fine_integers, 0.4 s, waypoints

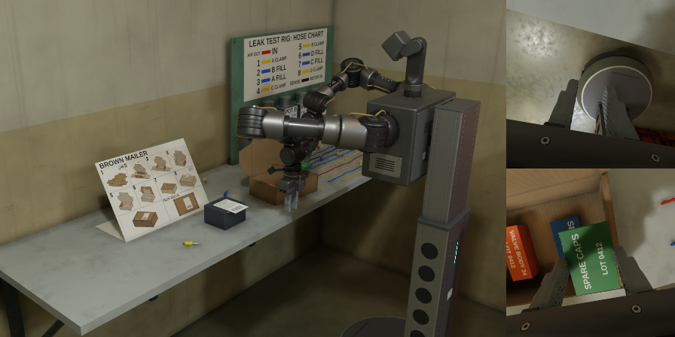R 547 -71 929, 23 -4 -97, -15 -99 0, 54. L 364 264 881, 0 0 -100, 0 -100 0, 30. Base. Camera -714 1820 1721, 59 -73 -34, -77 -63 1
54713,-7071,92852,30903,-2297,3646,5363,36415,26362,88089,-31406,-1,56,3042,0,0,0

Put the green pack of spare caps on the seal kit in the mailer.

57116,-3135,93108,30896,-2641,3756,4412,36427,26394,88085,-31413,-2,63,3043,-3,0,3
